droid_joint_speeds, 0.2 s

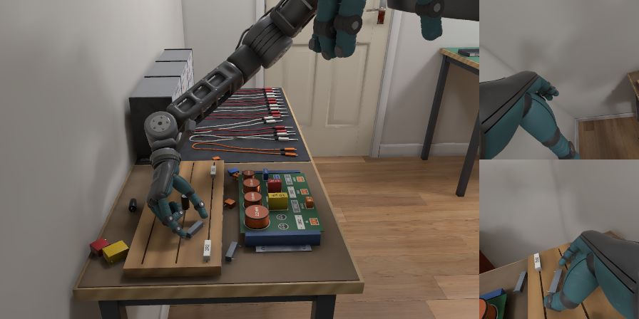R joints 30 29 -47 57 108 -53 -36, 514 -130 43, -40 58 -71, 83 56 0, 37, tips 15 11 124, 15 82 125, 7 43 74, -10 40 66. L joints 49 60 -30 135 58 -100 53, 449 242 459, 0 0 -100, -100 0 0, 96, tips 15 12 123, 21 -106 124, 4 -106 125, -13 -107 122. Torso joints 483. Base. Camera 702 497 514, -38 -81 -45, -90 43 -1

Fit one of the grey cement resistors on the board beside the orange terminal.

[0.01, -0.07, 0.02, -0.14, 0.02, -0.04, -0.12, 0.62, 0.000, 0.000, 0.000, 0.000, 0.000, 0.000, 0.000, 0.000, 0.000, 0.000, 0.000, 0.000, 0.00, 0.00, 0.00, 0.00, 0.00, 0.00, 0.00, 0.00, 0.000, 0.000, 0.000, 0.000, 0.000, 0.000, 0.000, 0.000, 0.000, 0.000, 0.000, 0.000, 0.000, 0.000, 0.000, 0.00]
